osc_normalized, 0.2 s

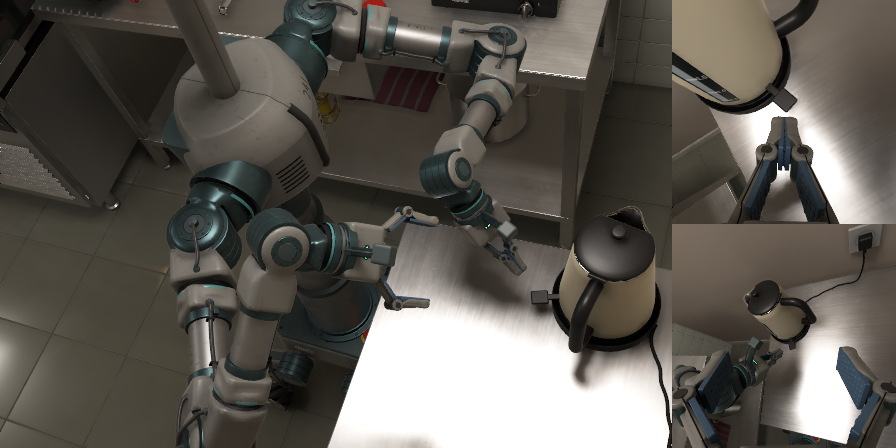R 420 -225 407, 70 37 -61, 13 -91 -40, 96. L 483 -54 108, 55 -20 -81, -53 -84 -15, 0. Camera 676 -659 1355, -36 41 -84, 91 35 -22

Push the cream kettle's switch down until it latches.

[0.000, 0.000, 0.000, 0.000, 0.000, 0.000, -1.00, 0.082, -0.028, -0.036, 0.000, 0.000, 0.000, 1.00]
